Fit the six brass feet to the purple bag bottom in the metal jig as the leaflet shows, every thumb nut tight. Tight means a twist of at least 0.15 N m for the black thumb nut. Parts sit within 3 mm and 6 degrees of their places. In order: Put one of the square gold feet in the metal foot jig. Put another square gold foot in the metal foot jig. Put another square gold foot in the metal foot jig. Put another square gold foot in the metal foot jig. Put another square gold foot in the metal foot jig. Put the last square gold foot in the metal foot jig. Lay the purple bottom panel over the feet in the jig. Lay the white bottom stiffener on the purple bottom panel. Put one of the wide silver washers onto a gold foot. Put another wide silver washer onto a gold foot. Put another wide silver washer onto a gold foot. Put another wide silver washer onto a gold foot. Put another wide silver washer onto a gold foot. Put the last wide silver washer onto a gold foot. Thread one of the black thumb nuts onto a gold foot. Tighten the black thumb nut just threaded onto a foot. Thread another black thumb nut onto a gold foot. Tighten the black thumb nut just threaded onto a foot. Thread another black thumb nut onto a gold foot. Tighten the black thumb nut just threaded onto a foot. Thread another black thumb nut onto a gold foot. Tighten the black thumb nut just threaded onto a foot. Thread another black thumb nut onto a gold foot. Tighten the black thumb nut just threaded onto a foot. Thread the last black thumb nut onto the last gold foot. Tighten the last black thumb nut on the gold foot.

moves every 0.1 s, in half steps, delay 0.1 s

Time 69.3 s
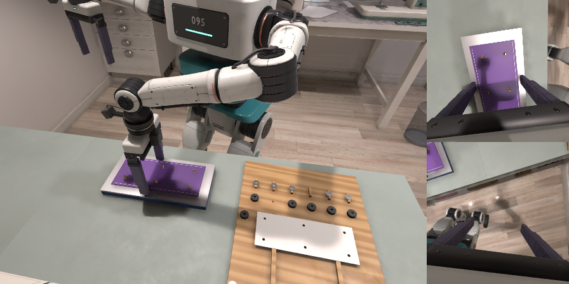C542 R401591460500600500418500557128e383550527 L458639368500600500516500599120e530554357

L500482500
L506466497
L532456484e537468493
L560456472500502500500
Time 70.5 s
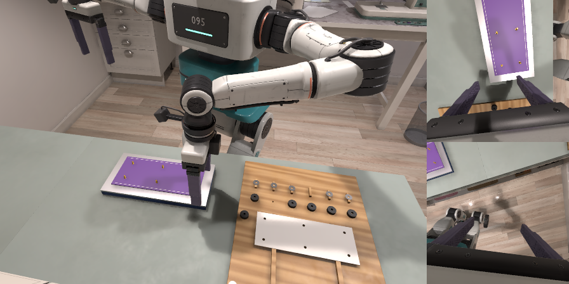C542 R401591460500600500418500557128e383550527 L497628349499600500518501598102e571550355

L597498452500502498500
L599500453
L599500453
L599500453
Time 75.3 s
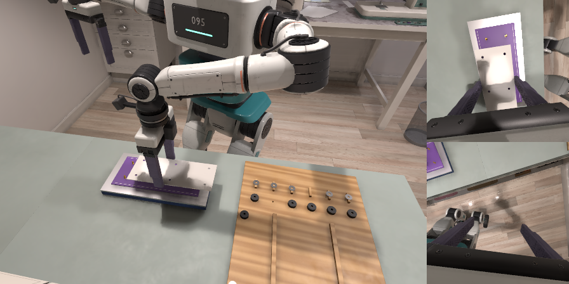C542 R401591460500600500418500557128e383550527 L464629365501600500517500599089e537549356

L453520522
L476524511
L494522503
L500512500
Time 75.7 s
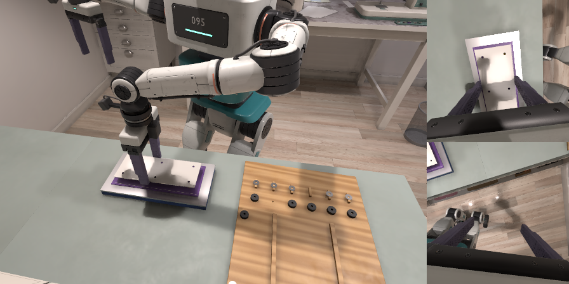C542 R401591460500600500418500557128e383550527 L457634368500600499517501599089e530552357

hold
L500500500
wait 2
L500504500
L500508500
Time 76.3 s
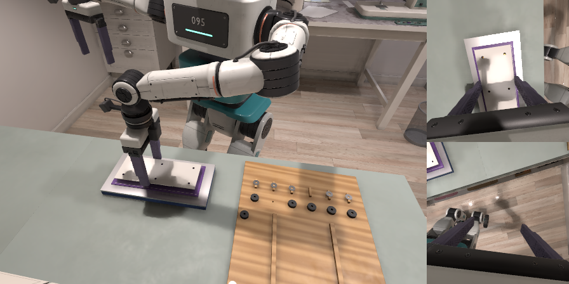C542 R401591460500600500418500557128e383550527 L457634368500600499517501599089e530552357

L502510500
L502510498
L500510500
L500508500
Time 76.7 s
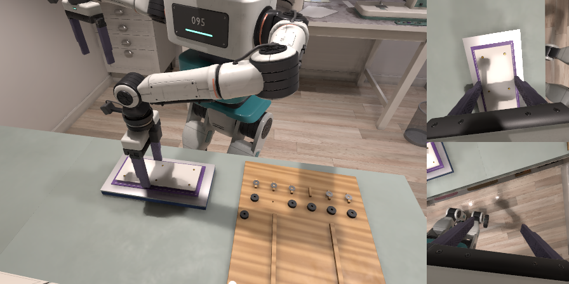C542 R401591460500600500418500557128e383550527 L458637368500600499517501599089e530553357

hold
L500502500
hold
hold
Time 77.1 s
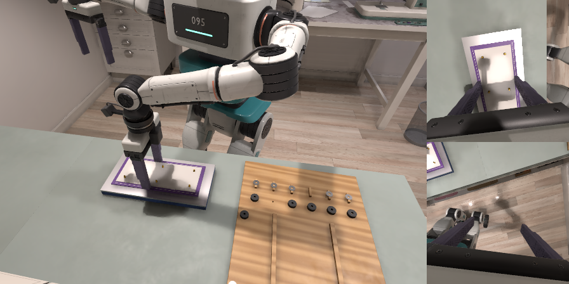C542 R401591460500600500418500557128e383550527 L458638368500600500517501599089e530554357

hold
L500500500500500500511
hold
hold
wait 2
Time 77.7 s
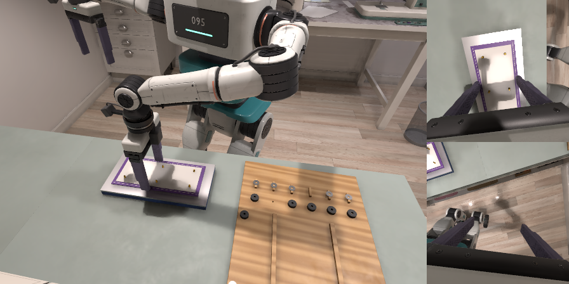C542 R401591460500600500418500557128e383550527 L458638368500600500517500599100e530554357

hold
L500492500
L500476500
L518464498500490500500e521472497
L551460497500472500500
L577468494500458500500
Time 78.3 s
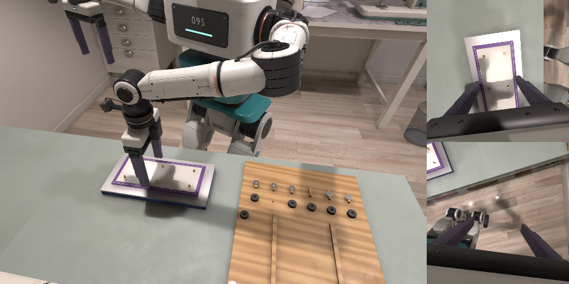C542 R401591460500600500418500557128e383550527 L459633368500600499514501599100e532550357

L594482494502452498500
L602494493502448498460
L606500494500448498460
L606500492500450498460
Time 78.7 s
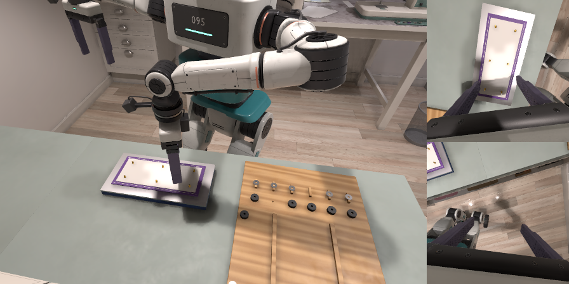C542 R401591460500600500418500557128e383550527 L482628366499600500473500596100e558546354

L606500492500450498460
L606500494500448498460e610504523
L606502494500448498468e607506532
L604502492500450498500
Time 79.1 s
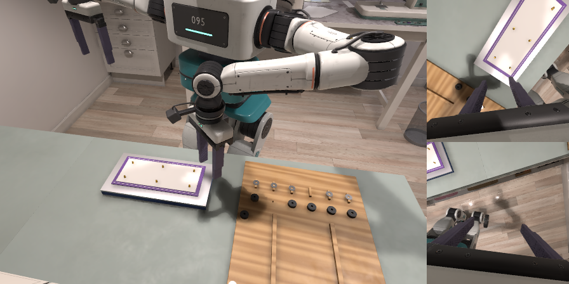C542 R401591460500600500418500557128e383550527 L505628365499600499438500578054e582548359

L604502492502450498500
L596506492500454498500
L579514494500460498500
L553520497500472498500
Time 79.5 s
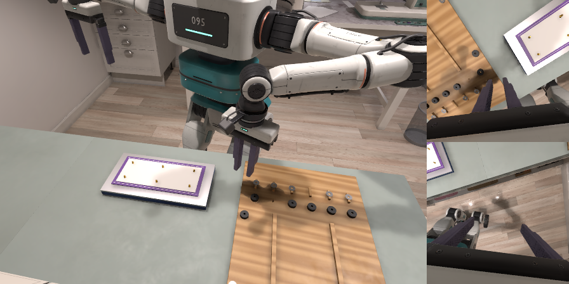C542 R401590460500600500418500557128e383550527 L525629363499600500416499554028e600553368

L527526497500486498500
L510520499
L502508500
hold
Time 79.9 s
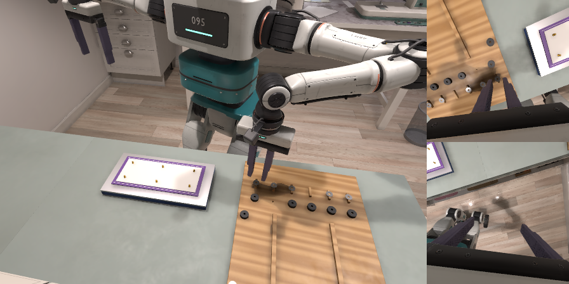C542 R401591460500600500418500557128e383550527 L532634363500600500409500542028e606556373

hold
hold
L500510498
L500520498
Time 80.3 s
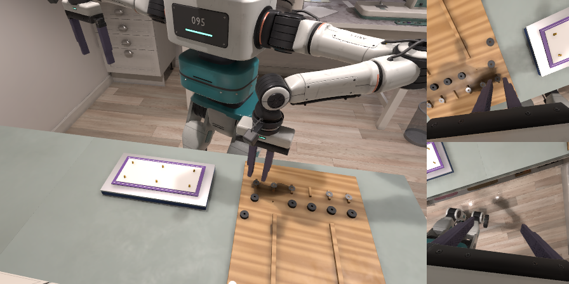C542 R401591460500600500418500557128e383550527 L532635362500600500409500542028e606556373

L500526500
L500528500
L500522500
L500512500
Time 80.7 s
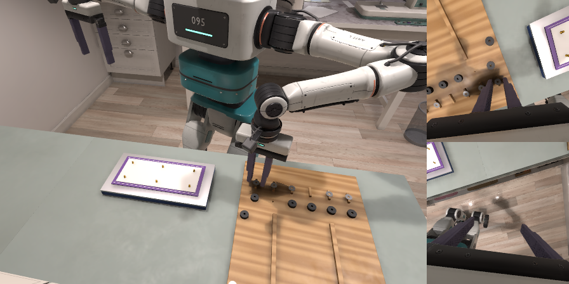C542 R401591460500600500418500557128e383550527 L532640362500600500409500542028e605557372

L500506498
L500502500
hold
L500500500500500500484
hold
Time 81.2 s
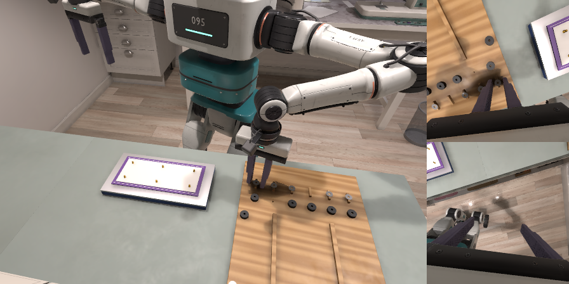C542 R401591460500600500418500557128e383550527 L532641362500600500409500542028e605557372

hold
hold
hold
hold
L500496500500500500494
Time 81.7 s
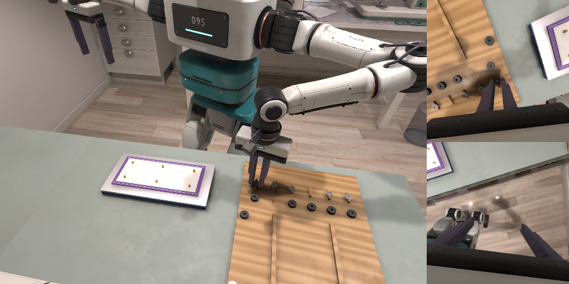C542 R401591460500600500418500557128e383550527 L532641362500600500409500542017e605557372

L500482500
L496468499
L476452501
L449444501e454468466
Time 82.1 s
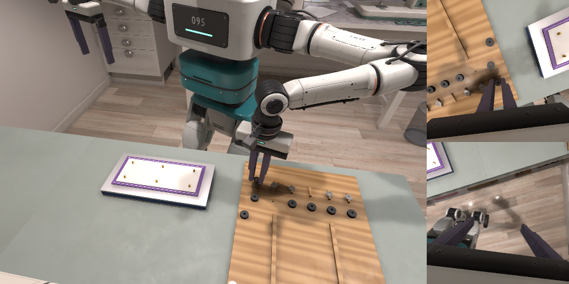C542 R401591460500600500418500557128e383550527 L531636362500600500409500542017e605557372

L423460500e426458450
L405482502
L397496503
L395498502
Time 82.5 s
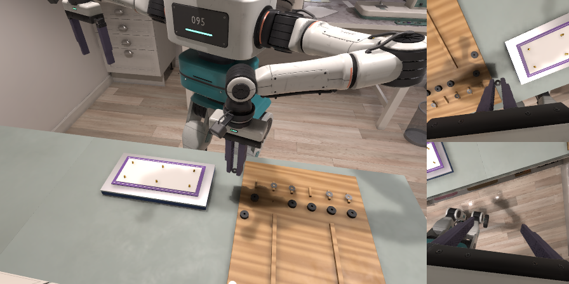C542 R401591460500600500418500557128e383550527 L510628363501600500409501542017e584548360

L395500502
L393500500e394486478
L395500500
L395500500
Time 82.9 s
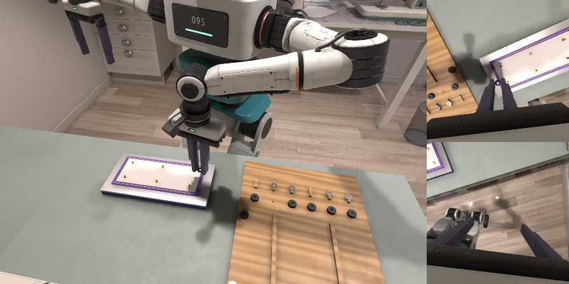C542 R401591460500600500418500557128e383550527 L487628363501600500409501542017e559545354

L395502502
L395500500
L395500500
L395500500
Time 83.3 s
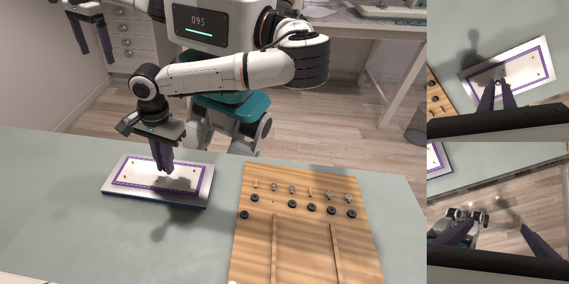C542 R401591460500600500418500557128e383550527 L463628364501600501409501542017e536547356

L397502501
L401506499
L422514498
L444520497
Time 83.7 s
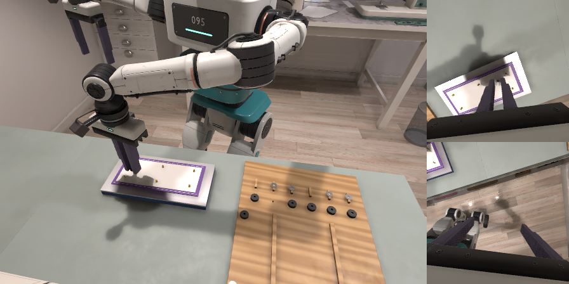C542 R401591460500600500418500557128e383550527 L442630365501600501409501542017e516551364

L470524496
L490524497
hold
hold
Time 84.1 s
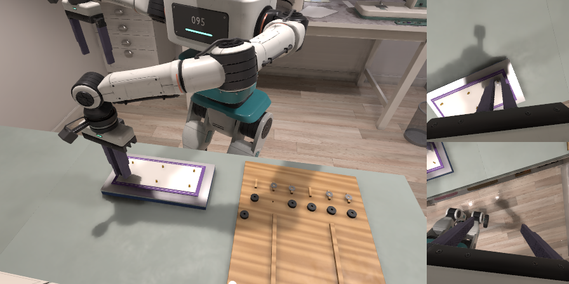C542 R401591459500600500418500557128e383550527 L438634364500600500409500542017e512554366

L500500498
hold
hold
L502504500
L500508500
